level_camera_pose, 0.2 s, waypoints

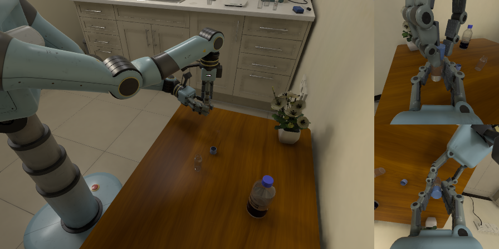R 74 470 702, -1 100 0, 9 0 100, 23. L 85 515 696, 75 14 -65, -66 -1 -76, 22. Camera 617, 0 65 76, 100 1 0
R519617426499600500509500600023 L521629424575514435434499424022

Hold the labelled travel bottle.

R519617426500600501462499593000 L521629424575514435434500425000
